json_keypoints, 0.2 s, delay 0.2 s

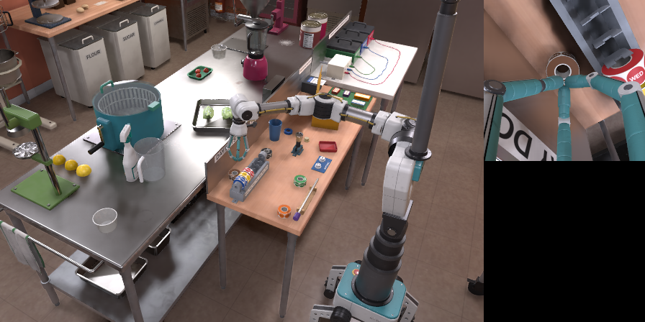R 754 -7 114, 0 6 -100, -44 89 5, 2, tips 0 -8 199, 6 4 199, -6 3 199. Base. Camera -4 1309 1318, 38 -68 -63, -87 -49 1
{"arm": {"points": [753.9, -13.6, 233.9, 759.2, -16.8, 113.6, 749.4, 2.9, 114.6], "thumb": [0.0, -7.8, 199.1], "index": [6.4, 3.6, 199.2], "middle": [-6.2, 3.4, 199.4]}, "base": [0.0, 0.0, 0.000]}

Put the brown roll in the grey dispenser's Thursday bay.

{"arm": {"points": [753.4, 6.4, 209.8, 767.2, -1.4, 90.4, 756.9, 15.7, 89.8], "thumb": [0.0, -2.5, 198.6], "index": [-0.4, 0.2, 197.9], "middle": [0.5, 0.1, 198.0]}}
